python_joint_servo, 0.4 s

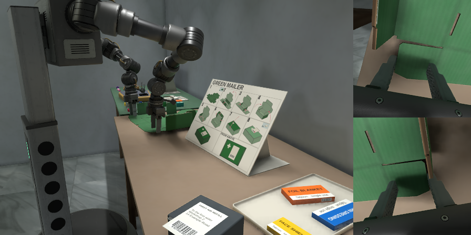R joints 74 28 -120 114 -51 -27 -6, 368 -170 808, 1 13 -99, -11 -98 -13, 51. L joints 69 30 -108 105 -59 -22 -26, 407 168 806, -1 -14 -99, -11 -98 14, 51. Torso joints 828. Base. Camera -247 -1273 1200, 54 80 -26, 83 -56 -2
right.servo_j([1.287, 0.496, -2.101, 1.990, -0.887, -0.478, -0.099])
right.gripper.move(0.051)
left.servo_j([1.197, 0.519, -1.882, 1.836, -1.027, -0.384, -0.460])
left.gripper.move(0.051)
torso.move(0.828)
base.move(0.000, 0.000, 0.000)

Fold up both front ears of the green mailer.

right.servo_j([1.284, 0.701, -2.027, 2.103, -0.631, -0.397, -0.334])
right.gripper.move(0.050)
left.servo_j([1.187, 0.687, -1.777, 1.932, -0.847, -0.202, -0.601])
left.gripper.move(0.050)
torso.move(0.826)
